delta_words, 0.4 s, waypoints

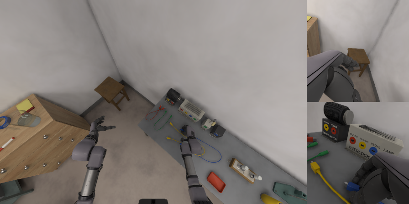R 260 922 156, -27 94 23, 43 -9 90, 18, tips 15 30 124, 22 62 126, 5 64 125, -11 40 66, -27 37 60. L -298 666 161, 54 67 52, 80 -21 -56, 96, tips 15 12 123, 26 -105 124, 5 -106 125, -16 -106 122, -40 -102 103. Base. Head 0 65. Camera 938, 0 91 42, 100 0 0

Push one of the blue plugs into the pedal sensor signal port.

R left 1 down 2 near 1 tipaway 0 close 12t500504500i499493500m500493500r500500500l500500500 L right 0t500500500m500500500 B500500500 E500500
